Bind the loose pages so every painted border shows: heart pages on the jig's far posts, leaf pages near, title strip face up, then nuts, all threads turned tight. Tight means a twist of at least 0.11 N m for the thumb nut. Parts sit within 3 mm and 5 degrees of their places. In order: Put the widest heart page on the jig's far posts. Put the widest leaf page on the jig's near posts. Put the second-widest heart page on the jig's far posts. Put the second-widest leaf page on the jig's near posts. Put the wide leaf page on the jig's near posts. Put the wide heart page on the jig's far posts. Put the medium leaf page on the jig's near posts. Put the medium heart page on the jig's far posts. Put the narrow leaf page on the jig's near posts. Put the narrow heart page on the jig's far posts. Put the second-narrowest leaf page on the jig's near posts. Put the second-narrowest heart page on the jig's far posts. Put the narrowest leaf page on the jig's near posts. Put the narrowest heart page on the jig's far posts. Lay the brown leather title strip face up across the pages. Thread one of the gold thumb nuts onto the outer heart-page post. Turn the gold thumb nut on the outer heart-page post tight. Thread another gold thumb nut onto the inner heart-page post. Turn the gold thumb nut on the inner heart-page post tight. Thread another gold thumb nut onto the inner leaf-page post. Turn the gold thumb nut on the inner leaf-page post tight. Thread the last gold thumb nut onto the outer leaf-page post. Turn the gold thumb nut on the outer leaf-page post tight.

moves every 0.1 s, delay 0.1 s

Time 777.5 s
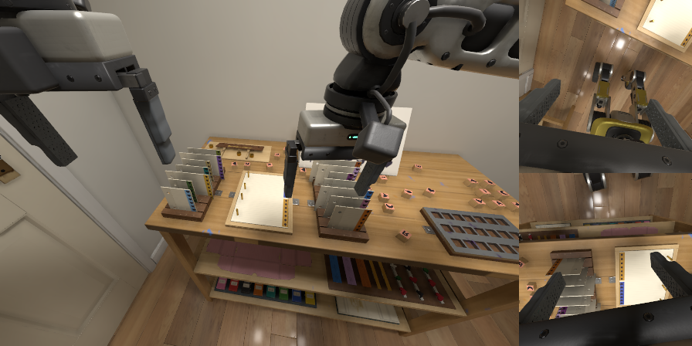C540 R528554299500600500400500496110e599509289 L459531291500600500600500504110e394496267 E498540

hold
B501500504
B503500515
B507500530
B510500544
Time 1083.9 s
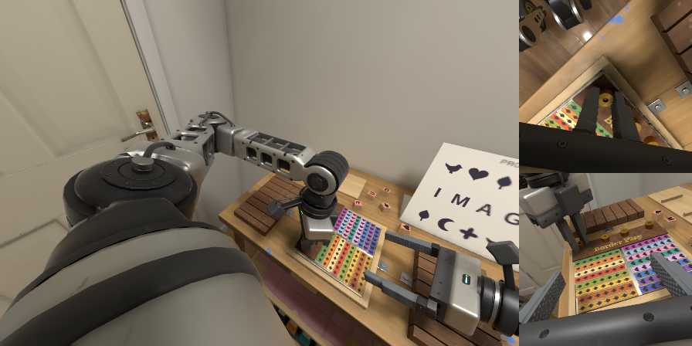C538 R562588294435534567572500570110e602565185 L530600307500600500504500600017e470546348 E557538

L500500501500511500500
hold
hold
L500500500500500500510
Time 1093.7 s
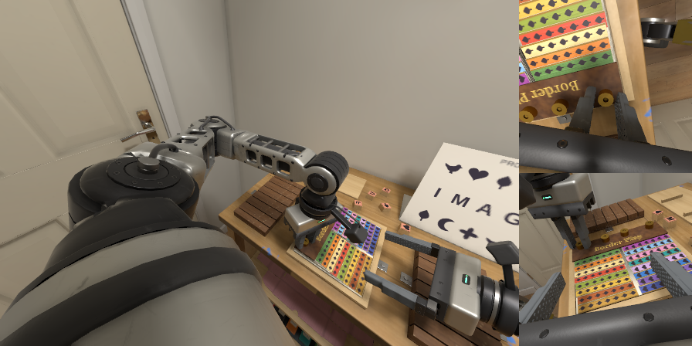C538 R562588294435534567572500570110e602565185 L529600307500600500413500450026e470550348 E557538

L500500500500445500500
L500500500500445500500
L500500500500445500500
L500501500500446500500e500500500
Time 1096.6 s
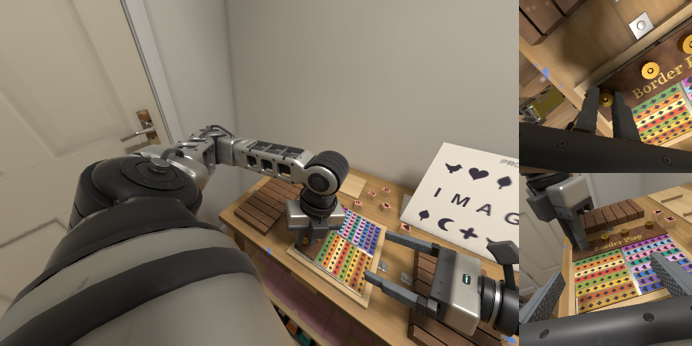C538 R562588294435534567572500570110e602565185 L529600307500600500600500493017e470555346 E557538

L500500500500555500500
L500500500500555500500
L500500500500555500500
L500500500500555500500
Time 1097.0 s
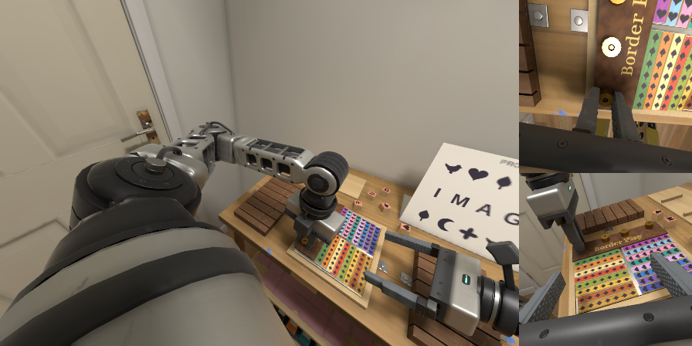C538 R562588294435534567572500570110e602565185 L529601307500600500562500421017e470553347 E557538

L500500500500555500500
L500500500500554500500
L500500500500554500500
L500500500500555500500
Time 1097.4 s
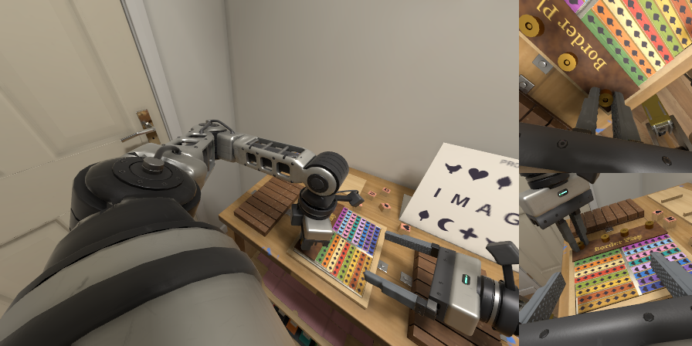C538 R562588294435534567572500570110e602565185 L530601307500600500493500400017e470552347 E557538

L500500500500555500500e499494502
L500500500500555500500
L500500501500555500500
L500500501500554500500
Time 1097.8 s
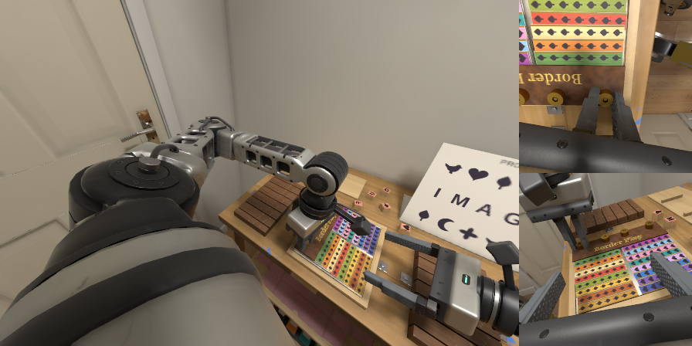C538 R562588294435534567572500570110e602565185 L529601307500600500416500446017e470550347 E557538

L500500501500554500500
L500500500500555500500
L500500500500555500500
L500500500500555500500
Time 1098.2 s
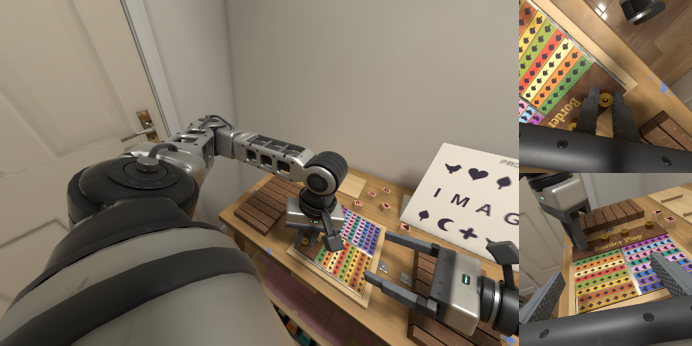C538 R562588294435534567572500570110e602565185 L529601307500600500403500526017e470549348 E557538

L500500500500555500500e502494501
L500500500500555500500
L500500500500554500500
L500500500500554500500
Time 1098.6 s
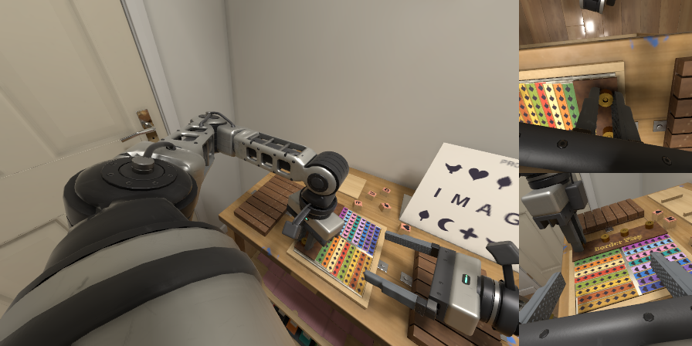C538 R562588294435534567572500570110e602565185 L529601307500600500445500584017e470547348 E557538

L501500500500555500500
L501500500500551500500
L500500500500532499500
hold
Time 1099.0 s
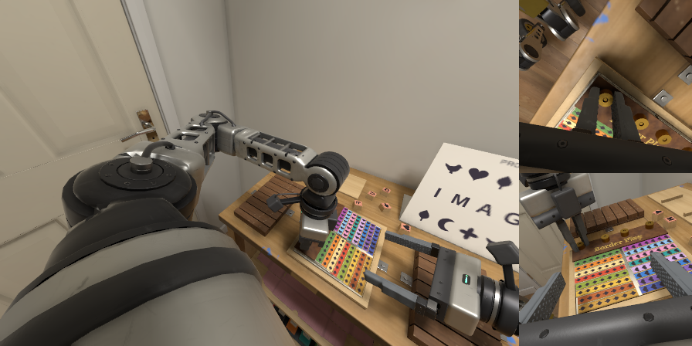C538 R562588294435534567572500570110e602565185 L529601307499600500532500595017e471547348 E557538

L500500500500502500500
hold
hold
L500500500500499500510
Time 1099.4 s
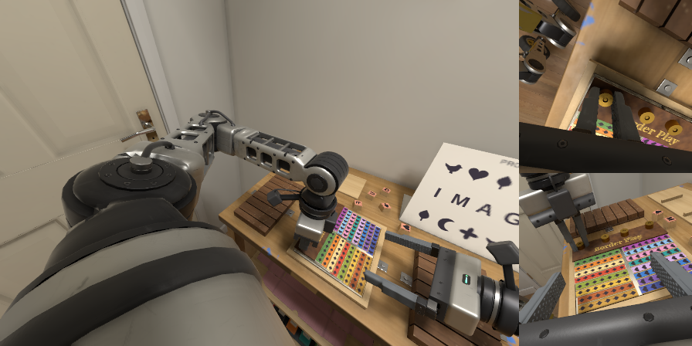C538 R562588294435534567572500570110e602565185 L529601307500600500542500591017e470546348 E557538

L500500500500499500509
hold
hold
L500500500500497500500
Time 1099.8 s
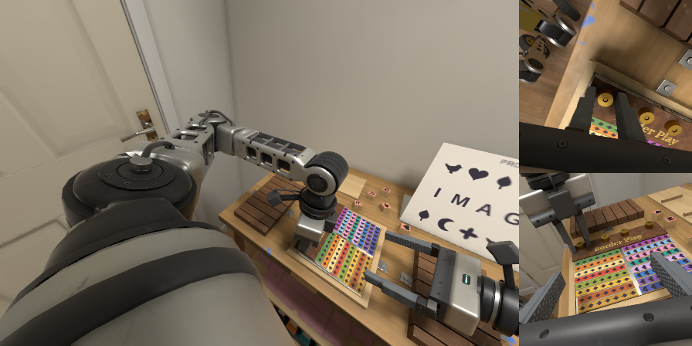C538 R562588294435534567572500570110e602565185 L529601307500600500541500591026e470546348 E557538

L500500500500477500500
L500500500500456500500
L500500500500447500500e500500500
L500500500500446500500
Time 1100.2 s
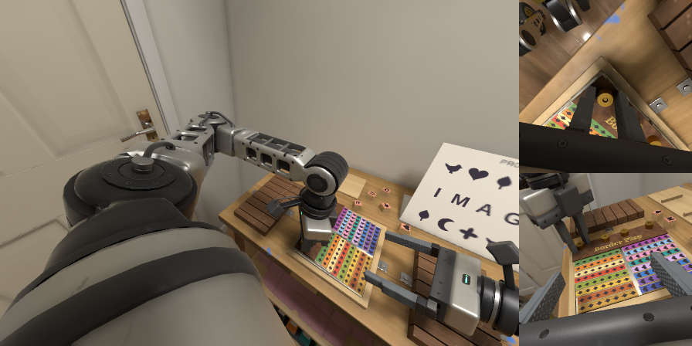C538 R562588294435534567572500570110e602565185 L529601307500600500498500600026e470547348 E557538

L500500500500445500500
L500501500500445500500
L500500500500446500500
L500500500500446500500
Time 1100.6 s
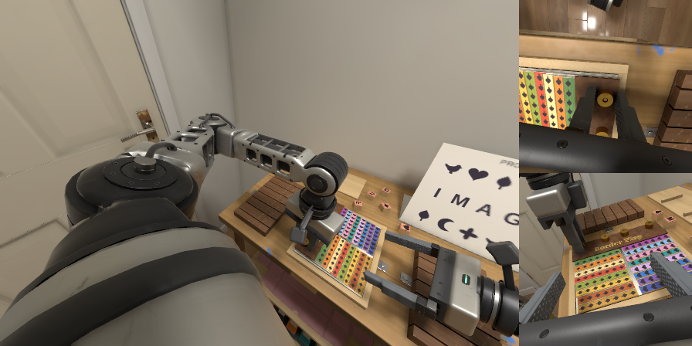C538 R562588294435534567572500570110e602565185 L529601307500600500425500566026e470548348 E557538

L500500500500445500500
L500500500500445500500e501499500
L501500500500445500500
L500500500500445500500
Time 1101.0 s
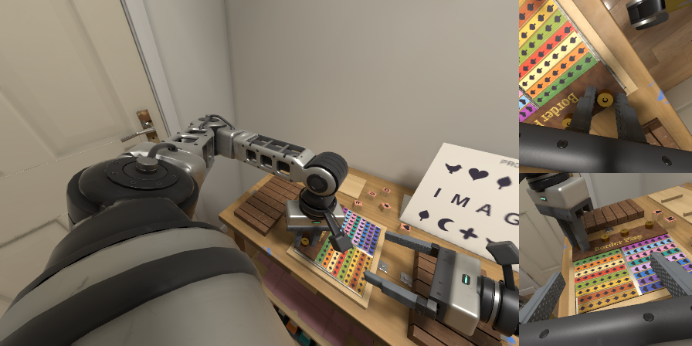C538 R562588294435534567572500570110e602565185 L529601307500600500401500489026e470549348 E557538

L500500500500445500500
L500500500500446500500
L500500500500446500500
L500500500500445500500
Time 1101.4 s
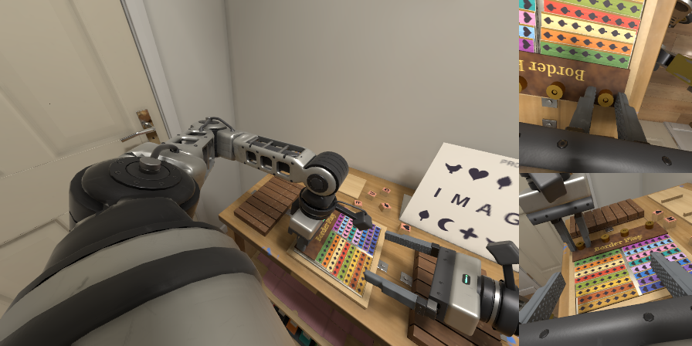C538 R562588294435534567572500570110e602565185 L530601307500600500433500426026e470550347 E557538

L500500500500445500500
L500500500500445500500
L500500500500445500500
L500500500500445500500e499499501
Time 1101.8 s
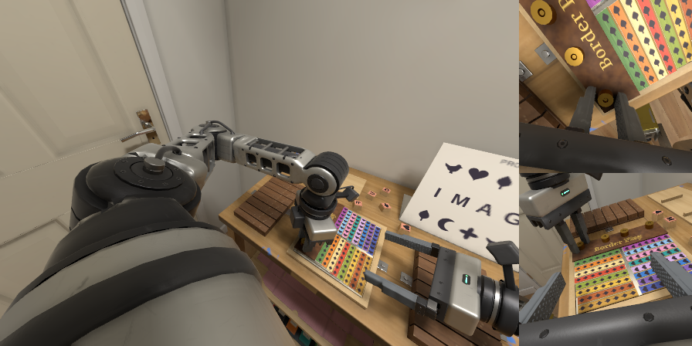C538 R562588294435534567572500570110e602565185 L530601307500600500521500402026e470552347 E557538

L500500500500446500500
L500500500500446500500
L500500500499445500500
L500500500500445500500
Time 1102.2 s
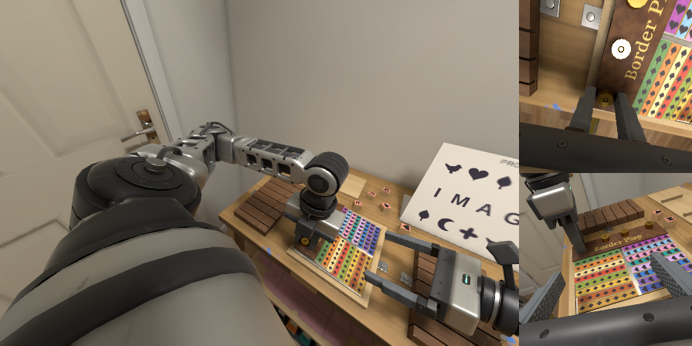C538 R562588294435534567572500570110e602565185 L529601307500600500586500449026e470553347 E557538

L500500500500445500500
L500500500500446500500
L500500500500446500500
L500500500500449500500
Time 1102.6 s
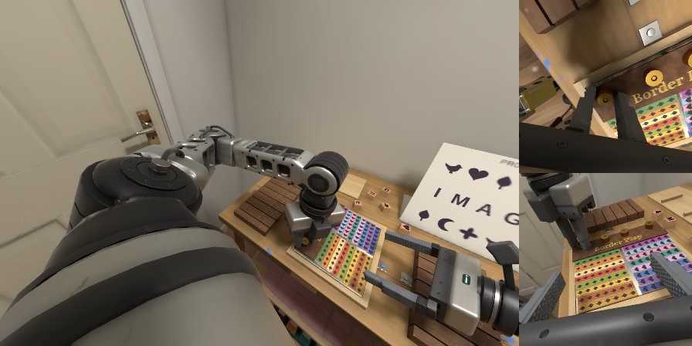C538 R562588294435534567572500570110e602565185 L529601307500600500596500529026e470555346 E557538

L500500500500468500500
hold
hold
L500500500500500500500
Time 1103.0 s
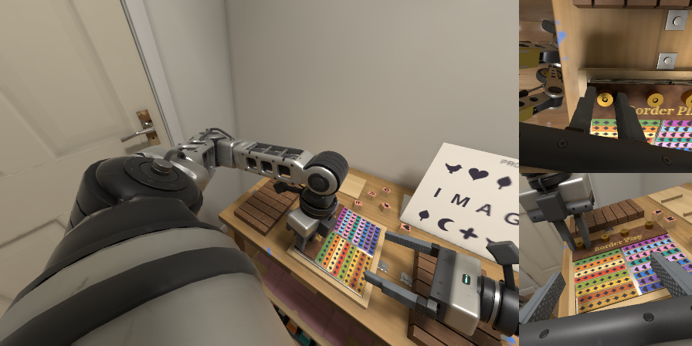C538 R562588294435534567572500570110e602565185 L530601307500600500577500563026e470557346 E557538

hold
L500500500500500500482
hold
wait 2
L500500501501504500500
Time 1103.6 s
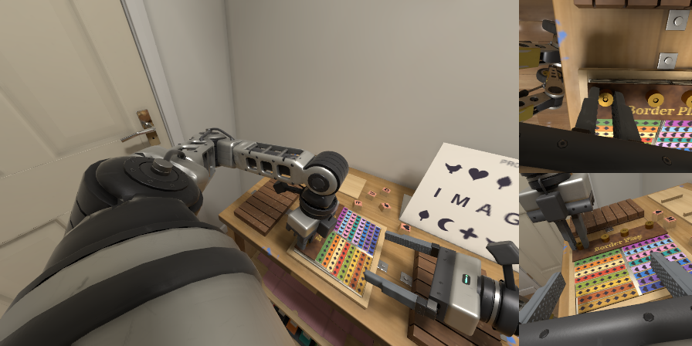C538 R562588294435534567572500570110e602565185 L529601307500600499577501563018e470557346 E557538

L500500501500523500500
L500500500500543500500e501493502
L500500500500552500500
L500500500500553500500
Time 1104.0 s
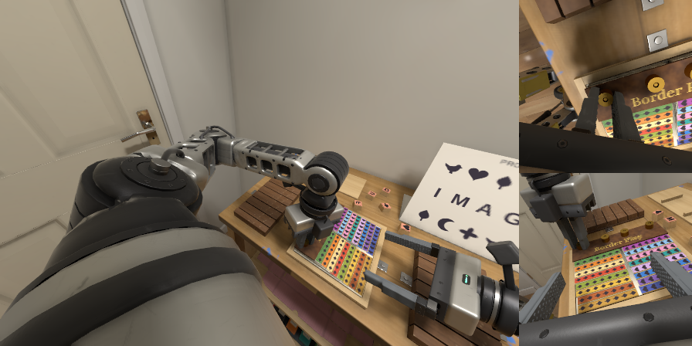C538 R562588294435534567572500570110e602565185 L529601307500600500597500524018e470556346 E557538

L500500500500554500500
L500500500500554500500
L500500500500554500500
L500500500500554500500
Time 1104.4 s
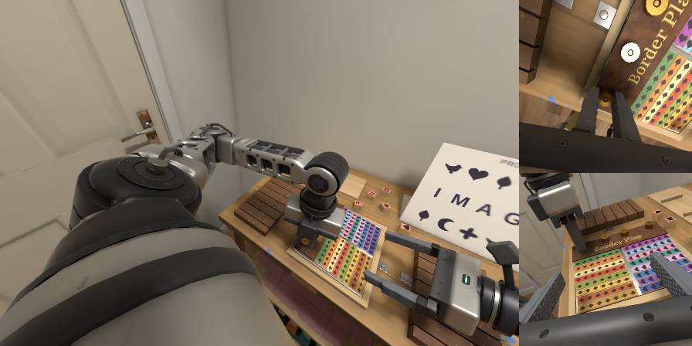C538 R562588294435534567572500570110e602565185 L529601307500600500589500455018e470554346 E557538

L500500500500554500500
L500500500499554500500
L500500500499554500500e499493502
L500500500500554500500
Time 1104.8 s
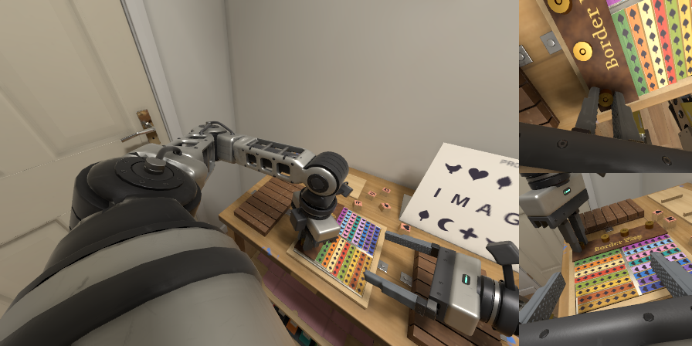C538 R562588294435534567572500570110e602565185 L529601307500600500517500402018e470553347 E557538

L500500500500554500500
L500500500500554500500
L500500500500554500500
L500500500500554500500
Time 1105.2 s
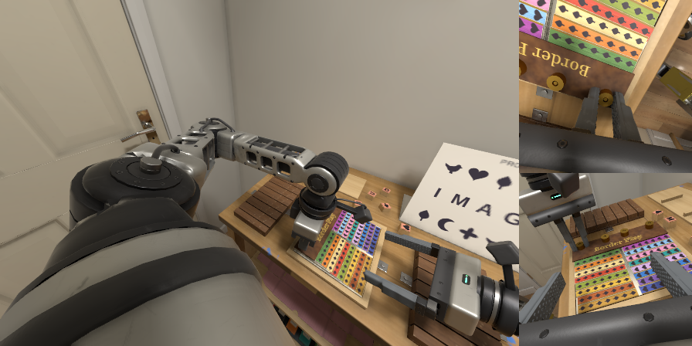C538 R562588294435534567572500570110e602565185 L529601307500600500440500420018e470551347 E557538

L500500500500554500500
L500500500500554500500
L500501500500554500500
L500501500500554500500e501494501
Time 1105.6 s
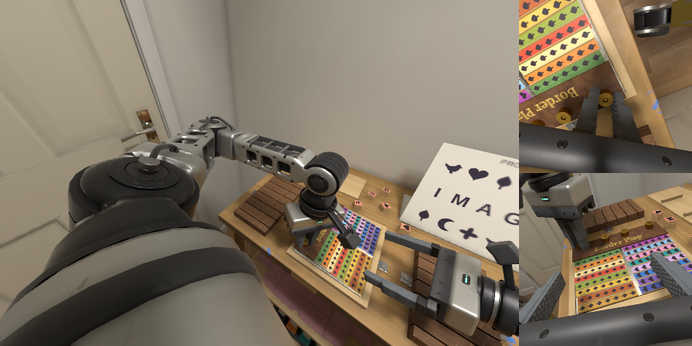C538 R562588294435534567572500570110e602565185 L529601307500600500402500479017e470550347 E557538

L500501500500554500500
L500501500500551500500
L500500500500532500500
L500500500500512500500
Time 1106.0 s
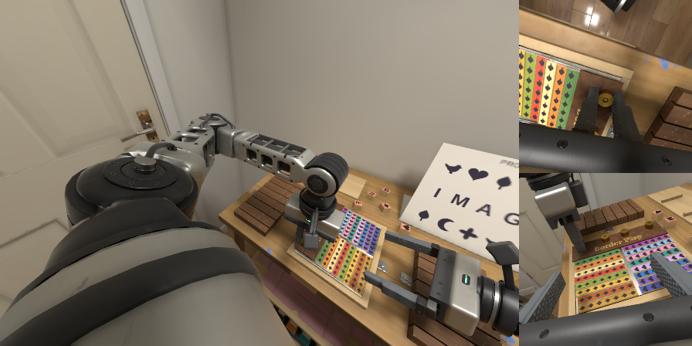C538 R562588294435534567572500570110e602565185 L529601307500600500417500555018e470548348 E557538

hold
hold
L500500500500517500500
L500500500500532500500
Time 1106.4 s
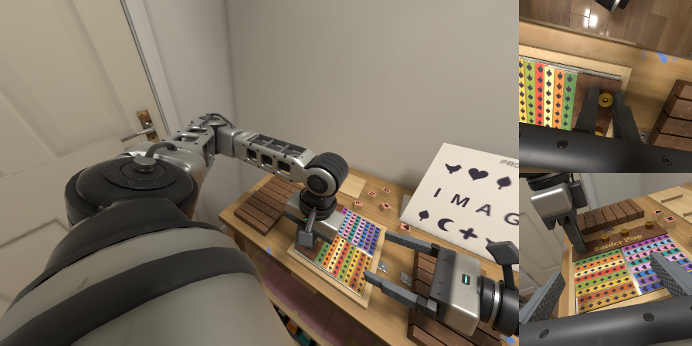C538 R562588294435534567572500570110e602565185 L529601307500600500425500566018e470548348 E557538

L500500500500523500500
L500500500500508500500
hold
hold
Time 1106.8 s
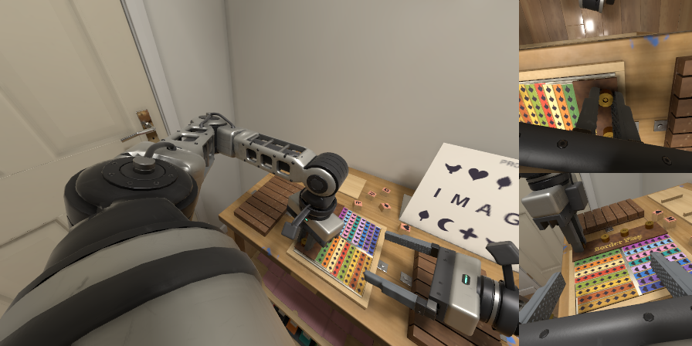C538 R562588294435534567572500570110e602565185 L529601307500600500446500584017e470548348 E557538

L500500500500508500500
L500500500500516500500
L500500500500512500500
L500500500500505500500
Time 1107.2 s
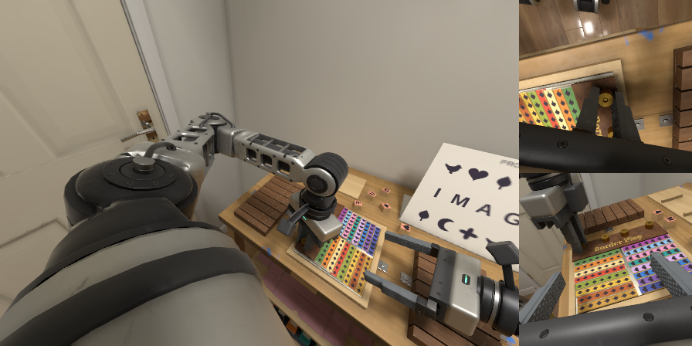C538 R562588294435534567572500570110e602565185 L529601307500600500456500590017e470548348 E557538

hold
hold
L500500500500501500510
L500500500500501500509
hold
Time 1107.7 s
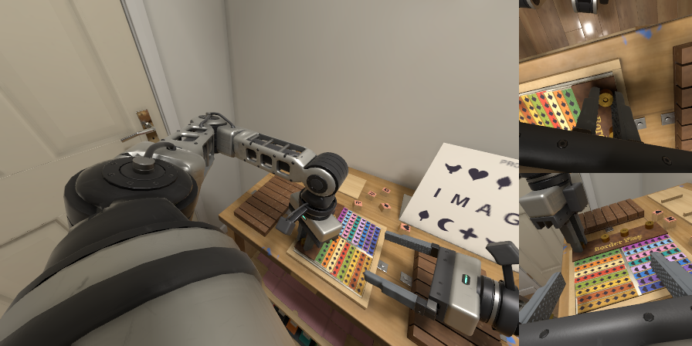C538 R562588294435534567572500570110e602565185 L529601307500600500459500591027e470548348 E557538

hold
L500495500
L501487501
L503485504500495500500
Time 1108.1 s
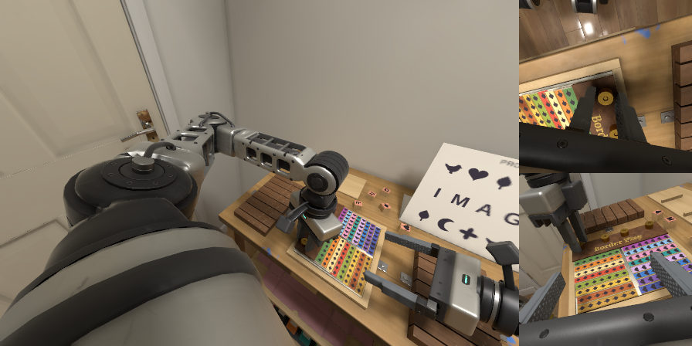C538 R562588294435534567572500570110e602565185 L529600307500600500460500592026e470547348 E557538

L508490510500488500500
L512495515500483500500
L513498517500481500500
L513500517500481500500
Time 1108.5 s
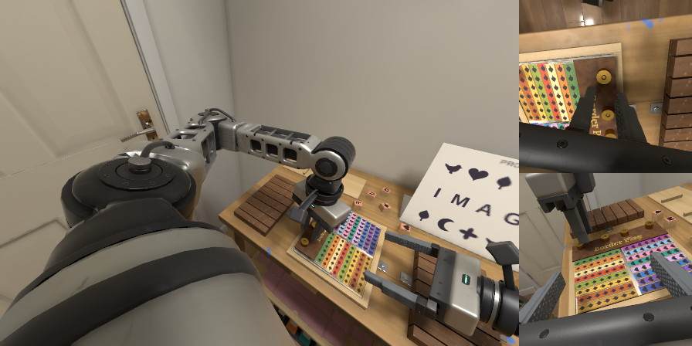C538 R562588294435534567572500570110e602565185 L533596312500600500443500582026e471546348 E557538

L513501517500482500500
L511505513500486500500
L506511507500491500500
L502513503
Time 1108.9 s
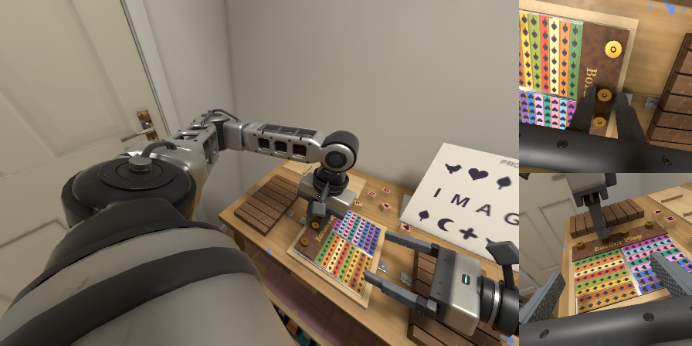C538 R562588294435534567572500570110e602565185 L538597318500600500425500566026e473546348 E557538

L501511501
L500507500500500500500
hold
hold
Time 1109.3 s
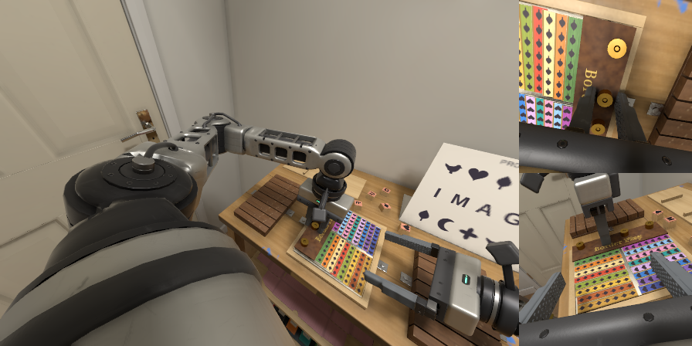C538 R562588294435534567572500570110e602565185 L539601318500600500424500565026e473548348 E557538

L500500500500500500482
hold
hold
hold
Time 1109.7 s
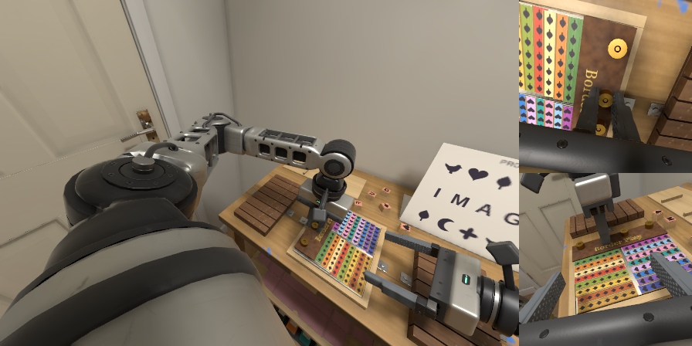C538 R562588294435534567572500570110e602565185 L539601318500600500424500565017e473548348 E557538

L500500500500502500500
L500500500500509500500
L500500500500515500500e500496501
L500500500500512500500
hold
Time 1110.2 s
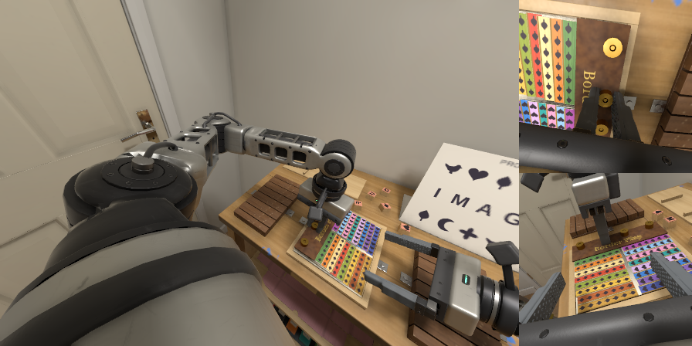C538 R562588294435534567572500570110e602565185 L539601318500600500431500573017e473547348 E557538

hold
L500500500500501500510
L500500500500501500509
hold
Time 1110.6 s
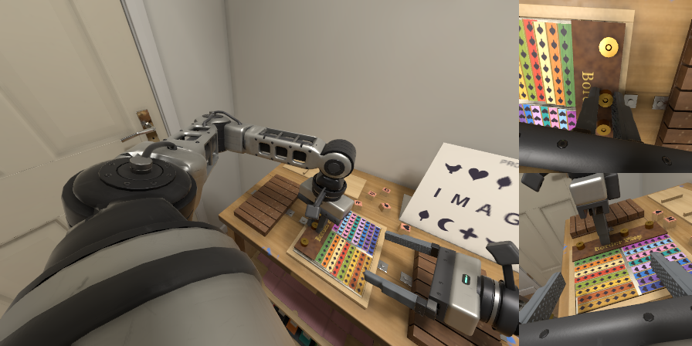C538 R562588294435534567572500570110e602565185 L539601318500600500434500575027e473547348 E557538

hold
R500499499 L500498500
R502495494 L500488500
R504490489 L498476501
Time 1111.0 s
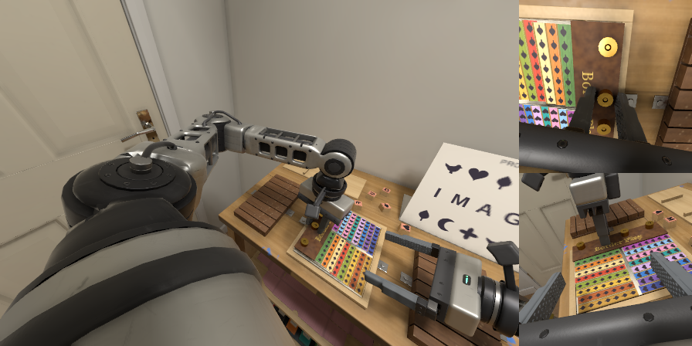C538 R562588294435534567572500570110e602565185 L539600318500600500435500576026e473547348 E557538

R505486483 L492467507
R505483480 L484463514500500500540
R505482479 L474465520500500500540
R506483480 L469469524500500500540
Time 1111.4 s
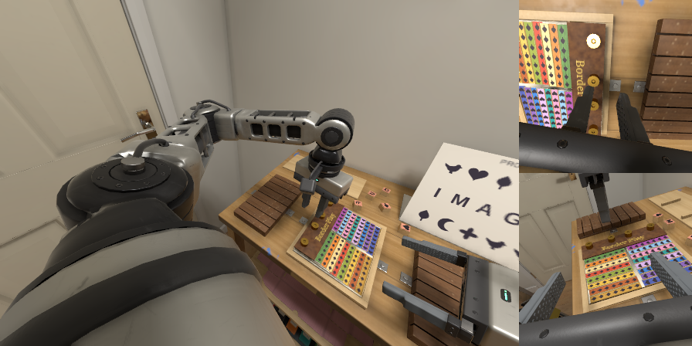C538 R564582287435534568572500570110e603562178 L535587322500600500435500576030e469542349 E557538

R505486484 L473476521500500500540
R503490488 L481484515500500501539
R502495494 L491492508
L497498503
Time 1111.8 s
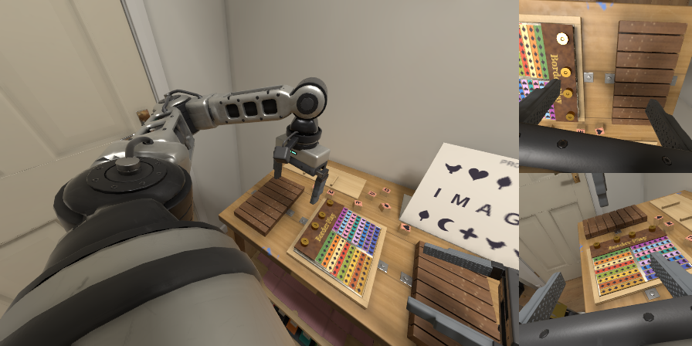C538 R567576280435534568572500569110e604558171 L523576331500600500435500576110e455536347 E557538

hold
hold
hold
hold
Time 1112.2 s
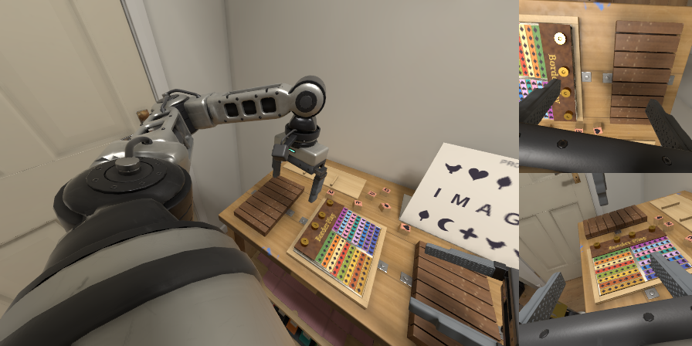C538 R567576280435534567572500570110e604558170 L523576331500600500435500576110e454536347 E557538

hold
hold
hold
hold
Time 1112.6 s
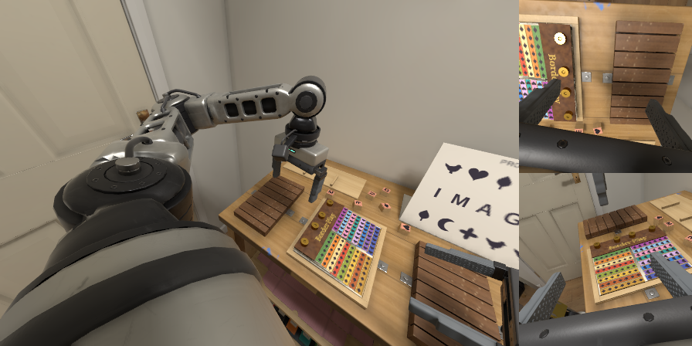C538 R567576280435534567572500570110e604558171 L523576331500600500435500576110e454536347 E557538

hold
hold
hold
hold
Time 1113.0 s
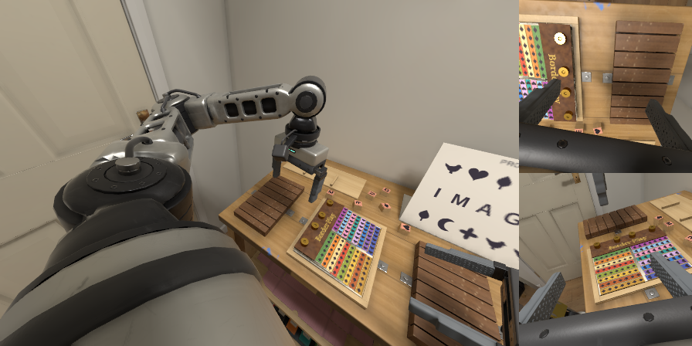C538 R567576280435534567572500570110e604558171 L523576331500600500435500576110e454536347 E557538

done
